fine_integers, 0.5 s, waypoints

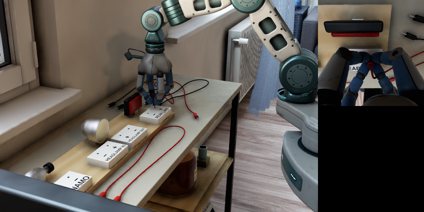R 528 -280 73, 0 0 -100, -94 -34 0, 11, tips 0 -16 157, 15 0 156, 0 14 156, -15 0 156. Base. Camera 517 1042 576, 0 -93 -37, -100 0 0
52834,-27960,7275,25730,-17971,-6,1077,0,-1613,15654,1492,0,15572,0,1365,15576,-1479,0,15607,0,0,0

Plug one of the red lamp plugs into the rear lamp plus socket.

52840,-28066,6102,25727,-17975,-14,0,0,-588,15091,-36,0,14708,0,-159,14714,160,0,14672,1,-1,0
